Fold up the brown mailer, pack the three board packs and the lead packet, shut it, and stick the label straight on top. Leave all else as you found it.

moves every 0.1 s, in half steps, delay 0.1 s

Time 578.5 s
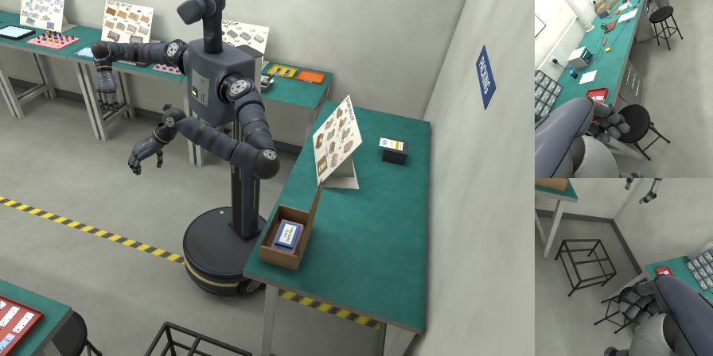C540 R347703592500600500533500405046t515516624i521577626m504577625r487577621l473579609e343685687 L407705499497600509596501528049t515486624i521421626m504421625r487420622l473418609e507681479

B569502532
L500500498 B569502532
B568502532
B566502531
B563502530
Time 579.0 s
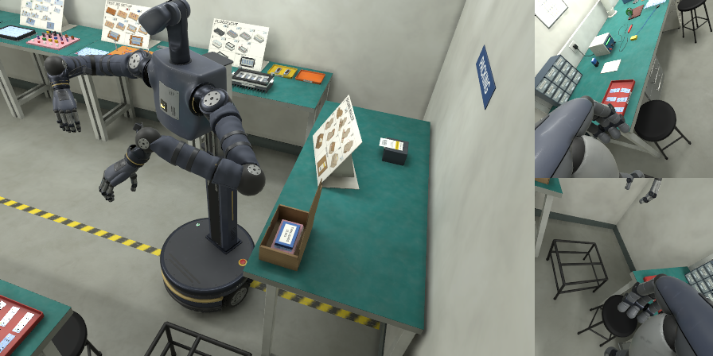C540 R324704552500600500544500410046t515516624i521577626m504577625r487577621l473579609e308685646 L395705466496600509592501539049t515486624i521421626m504421625r487420622l473418609e496681460

B559502527
B553501524
B546501521
L502498504 B538501518
B530501514
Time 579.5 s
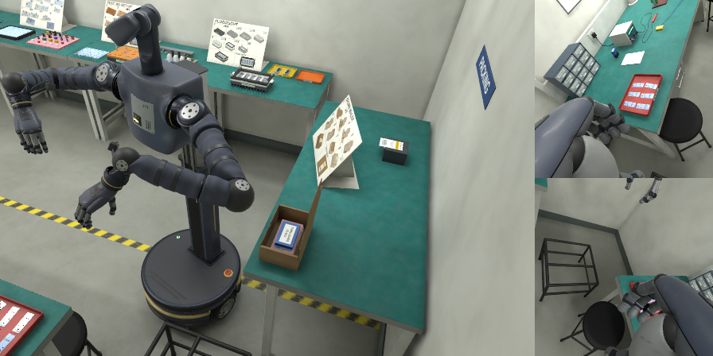C540 R310704521500600500552500415046t515516624i521577626m504577625r487577621l473579609e286685613 L388705442495600508588501547049t515486624i521421626m504421625r487420622l473418609e490681445

B521500509
B512500504
B504500502
B500500505
B499500511
